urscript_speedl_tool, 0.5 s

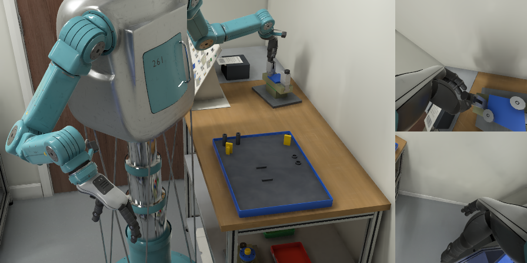R -196 795 892, 0 100 0, 86 0 -51, 96, tips 15 -12 123, 21 106 124, 4 106 125. L 309 878 2065, 1 100 -1, -34 -1 -94, 25, tips 15 -27 124, 24 -67 125, 6 -67 125. Base. Camera 1888, 0 52 85, 100 1 0

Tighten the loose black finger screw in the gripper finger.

speedl(in_tool([0.000, 0.000, 0.000, 0.00, 0.00, 0.00]), a=5) # right
rq_move(0) # right
set_thumb([0.000, 0.000, 0.000]) # right
set_index([0.000, 0.000, 0.000]) # right
set_middle([0.000, 0.000, 0.000]) # right
speedl(in_tool([0.000, 0.000, -0.001, 0.01, 0.01, -1.41]), a=5) # left
rq_move(188) # left
set_thumb([0.000, 0.000, 0.000]) # left
set_index([0.000, -0.002, 0.000]) # left
set_middle([0.000, 0.000, 0.000]) # left
set_base([0.000, 0.000, 0.000])
